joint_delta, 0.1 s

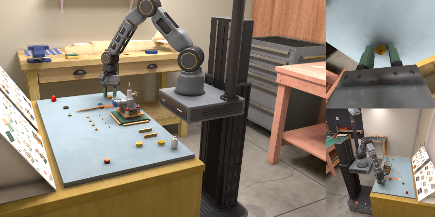R joints 43 36 111 17 36 64, 387 -264 39, 9 15 -98, 86 -51 0, 38. Torso joints 532. Base. Camera 852 1285 550, -42 -84 -34, -90 44 2

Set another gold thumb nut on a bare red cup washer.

R500506500502494497500 B500500500
